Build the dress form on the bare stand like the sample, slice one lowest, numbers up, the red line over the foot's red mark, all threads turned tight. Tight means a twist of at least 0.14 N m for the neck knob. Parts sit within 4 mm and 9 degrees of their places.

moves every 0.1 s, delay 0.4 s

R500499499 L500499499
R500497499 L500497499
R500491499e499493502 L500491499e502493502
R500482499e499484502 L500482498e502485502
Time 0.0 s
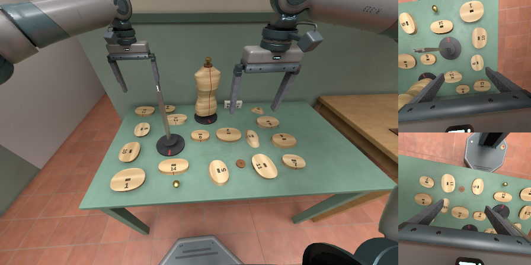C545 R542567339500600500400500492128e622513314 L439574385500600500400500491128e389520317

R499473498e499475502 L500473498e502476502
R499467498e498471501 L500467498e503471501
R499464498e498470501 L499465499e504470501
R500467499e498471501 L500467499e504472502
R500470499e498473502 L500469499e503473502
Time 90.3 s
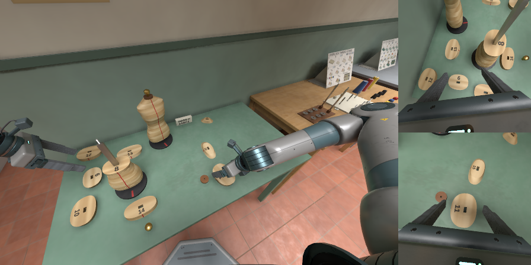C545 R529653337475589538583500556115e626564321 L375622328527589536580500440103e332555223

L487526506501457501500
L487527506501457501500e499502531
Re499499501 L486528506501457500500e501501537
L486534506501460500500e502503543
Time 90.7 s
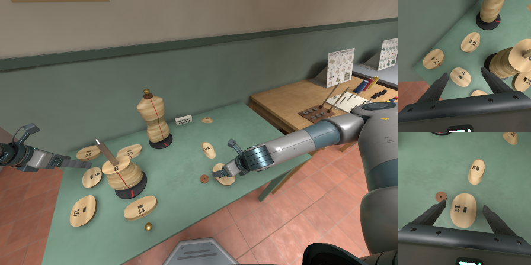C545 R529653337475589538583500556115e626564321 L369630331508589544599500484103e332555224

L486540505501464500500e503504545
L489540503500475500500e505507539
L494534501500486500500
L498521500
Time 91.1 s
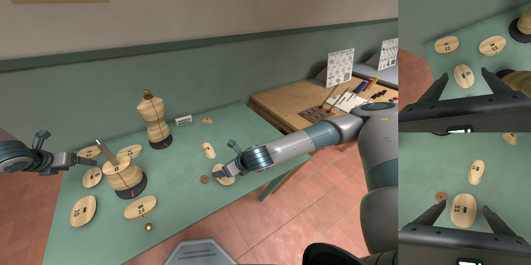C545 R529654337475589538583500556115e625565321 L365640333486589543595500531103e332557234

hold
L501502499
hold
hold
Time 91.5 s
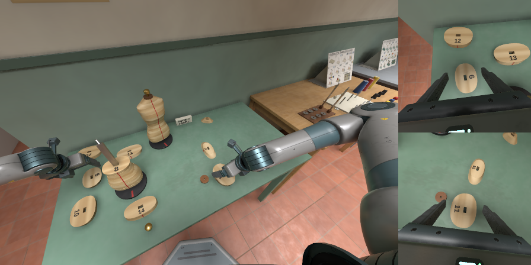C545 R529653337475589538583500556115e625564321 L362651334477589539586500551103e333558242

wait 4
L502504500
L502512501
L503523502500500501500
L502530501
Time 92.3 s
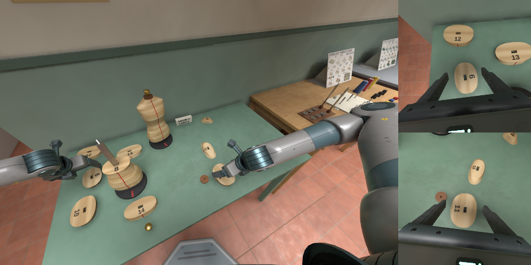C545 R529653337475589538583500556115e625564321 L362653334477589539586500551103e333559244

L502530500
L501524499
L501514499
L501506499500499500476
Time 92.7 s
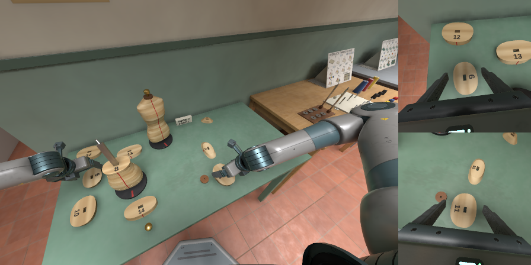C545 R529653337475589538583500556115e625564321 L363659335477589539586500551103e333561248

hold
hold
hold
L500498499
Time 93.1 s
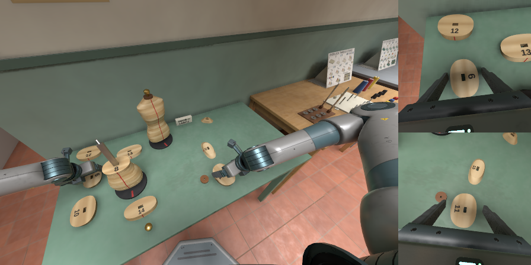C545 R529653337475589538583500556115e625564321 L363666335476589539586500552088e334563250

L500490500500500500494
L500479501500501500500
L502459502501504500500
L505442501501509500500
L511429497500518500500
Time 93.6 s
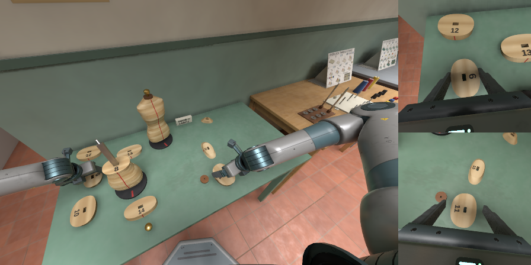C545 R529653337475589538583500556115e625564321 L363666335476589538585500552083e334563250

L517423494500528500500
L522422491500535500500
L525422489500538500500
L527422487500539500500
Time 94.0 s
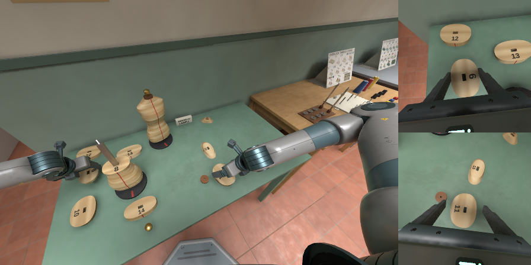C545 R529653337475589538583500556115e626564321 L364650335480589541590500545083e333559242

L529422485500540500500
L530422485500540500500
L532423484500540499500
L535424484500540499500
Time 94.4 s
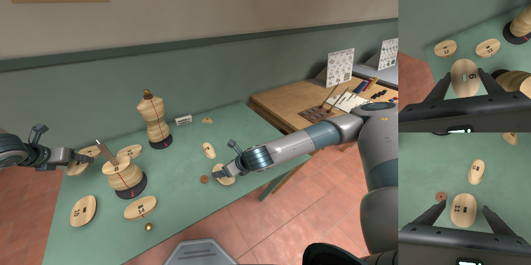C545 R529653337475589538583500556115e626564321 L371625332497589545600501506083e332555228

L538425484500540499500
L544428485500540500500
L550433487499540500500e502478540
L558448493499539500500e503473548
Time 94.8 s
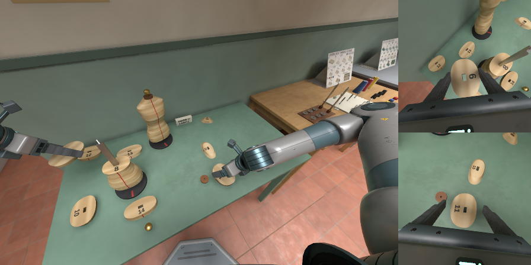C545 R529653337475589538583500556115e625564321 L379603328514589543595501468083e332554223

L564464498499536500500
L566484503499530500500
L562500506500522500500
L545512505500513499500
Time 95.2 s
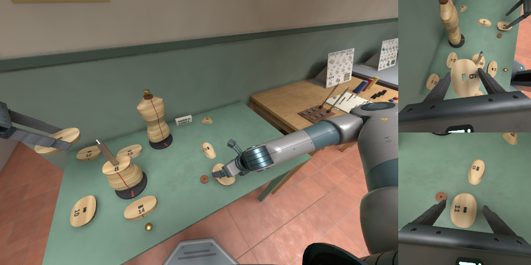C545 R529654337475589538583500556115e625565322 L395579323533589531567501426083e332548234

L526518503
L510514500500502499500
hold
hold
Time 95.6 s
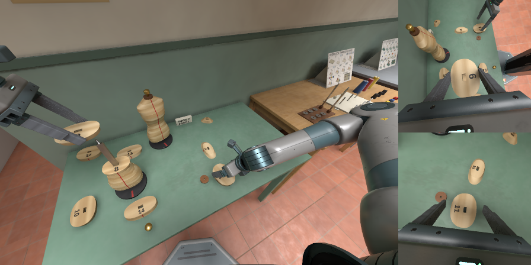C545 R529653337475589538583500556115e625565321 L415576324540590519543500410083e334541250

L501500499
hold
hold
L501499499
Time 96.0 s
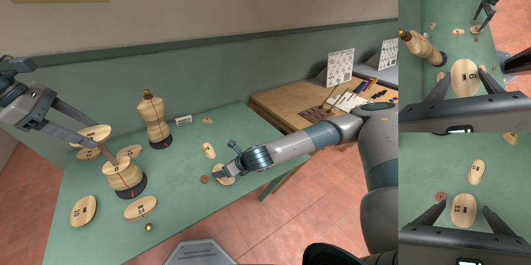C545 R529653337475589538583500556115e626565321 L417580325541589519542500409083e335542251

hold
L501500499
L502502500501500500500
L502506500
L502512500
L501516499
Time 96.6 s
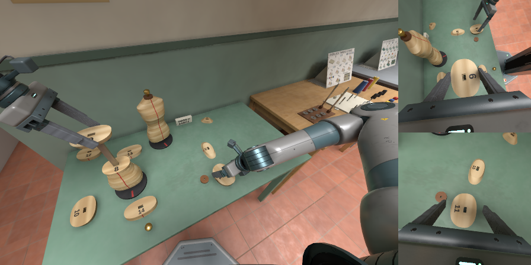C545 R529653337475589538583500556115e625565321 L417580325541589519542500409083e335542251

L501519499
L500524499
L500532499
L501543499e498511496
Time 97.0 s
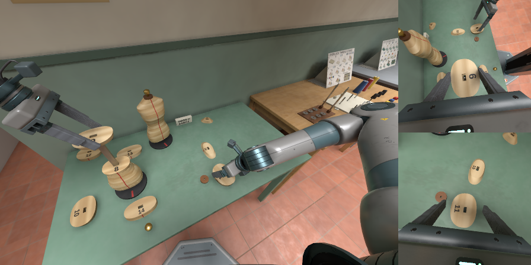C545 R529653337475589538583500556115e625565321 L418583325541589519542500409083e334542251

L501554499e498513496
L501561499e499513498
L501562499
L501554499
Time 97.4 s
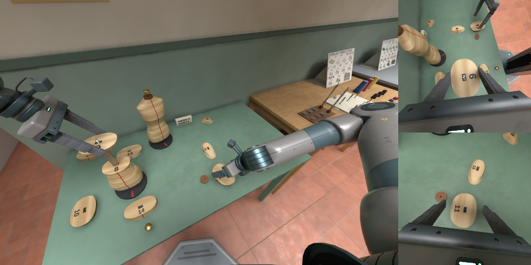C545 R529653337475589538583500556115e625565321 L418594325541589519541500409083e334546250

L501541499
L501526499
L501513499
L501505499500500500526
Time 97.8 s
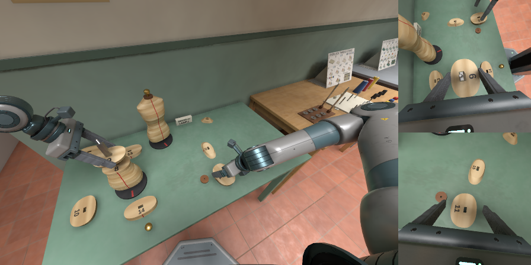C545 R529653337475589538583500556115e626564321 L418613325542589519541500409083e334550249

hold
hold
hold
L498495498
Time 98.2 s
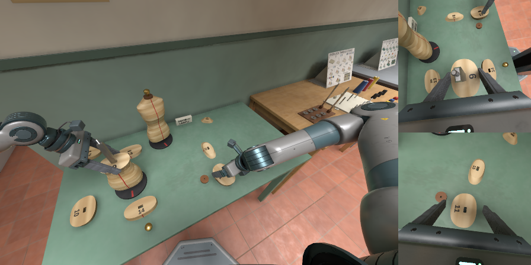C545 R529653337475589538583500556115e625564321 L418620325541589519542500409098e334552249

L495487496
L487476492501502500500
L477465485500507500500
L466463478500516501500
L459470472500526500500
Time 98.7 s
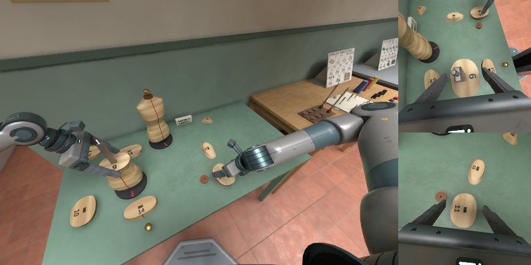C545 R529653337475589538583500556115e625564321 L417620325542589519542500409109e333552248

L456482467500534500503
L455494465499538500500
L456506465499540500500
L458517466499540501500
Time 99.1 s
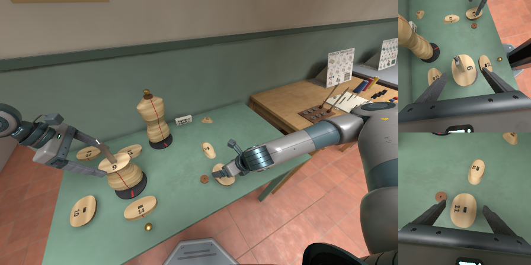C545 R529653337475589538583500556115e625564321 L408609319543589514528501404109e332551239

L463529467499541501500
L469537469499541501500
L474544472499541501500
L479548476500540501500
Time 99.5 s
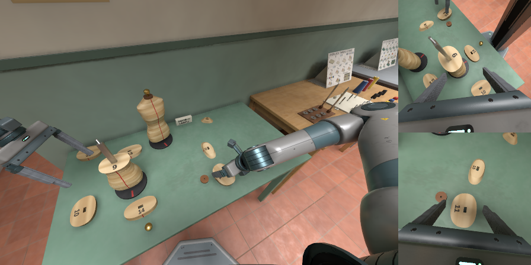C545 R529653337475589538583500556115e626564321 L393609309545589494486501401112e332553233

L482550478500540501500e501504524
L484552479500540501500e502505526
L485553481500537501500e503505526
L485557483500532501500
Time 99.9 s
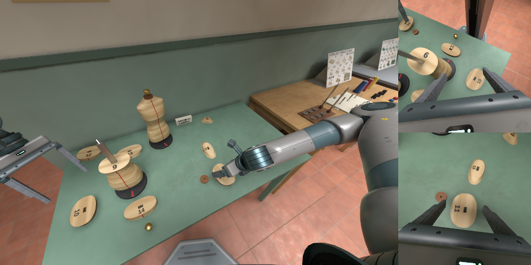C545 R529653337475589538583500556115e626564321 L384621301539589477448501415112e332554235

L488553486500523501500
L493544490
L497530495
L500515498501502500500
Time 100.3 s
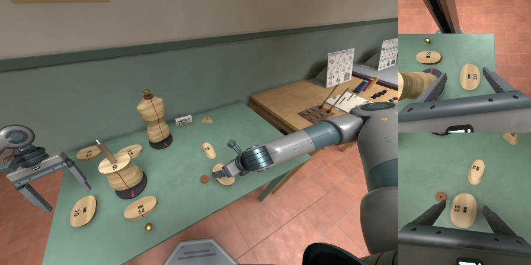C545 R529653337475589538583500556115e625564321 L378640294524589461414500449112e333556243

hold
hold
L501499499
hold
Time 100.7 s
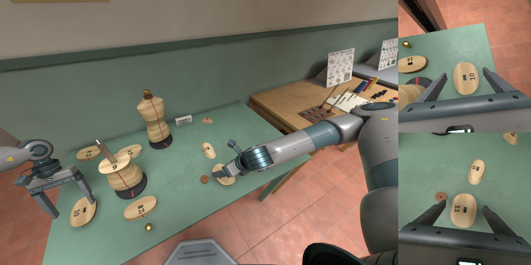C545 R529653337475589538583500556115e626564321 L376653291519589458409500459112e333559247

hold
L500505499
L500512499
L501523499500499501500
L501530499
L501530499
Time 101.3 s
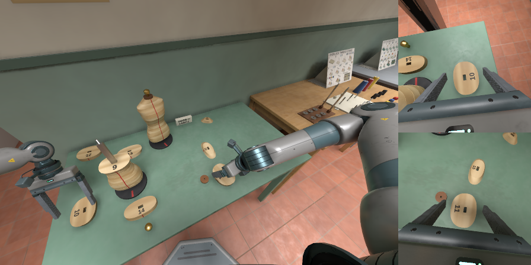C545 R529653337475589538583500556115e626564321 L376653291519589459409500459112e333559247

L500525499
L500515499
L500507499501500500476
L501501499
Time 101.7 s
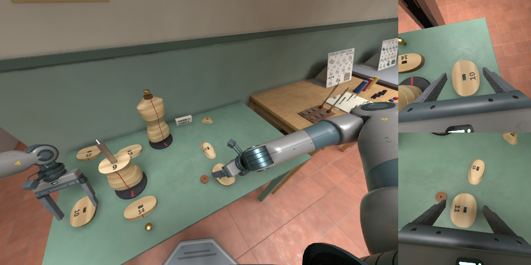C545 R529653337475589538583500556115e625564321 L376661291518589458409500459112e334562250

hold
hold
L501497500
L501489500500500500494
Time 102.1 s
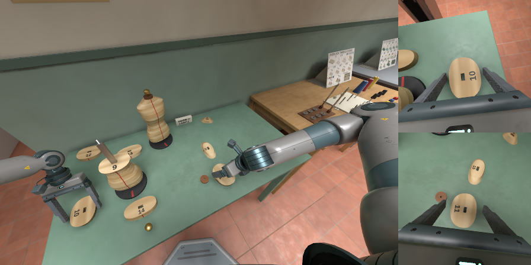C545 R529653337475589538583500556115e626564321 L376666291518589459409500459093e334563251

L501478500
L504460500500497500500
L507443500500492500500
L514430502500483500500
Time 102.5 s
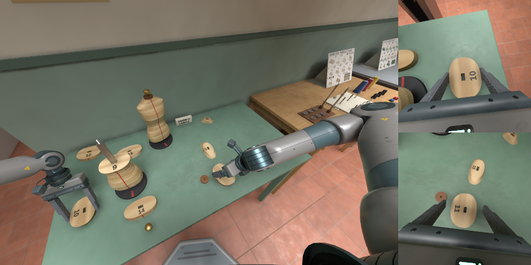C545 R529653337475589538583500556115e626564321 L376666291518589459409500459092e334563251

L519424503499474500500
L524422505499467499500
L527422506499464499500
L529422507499463499500
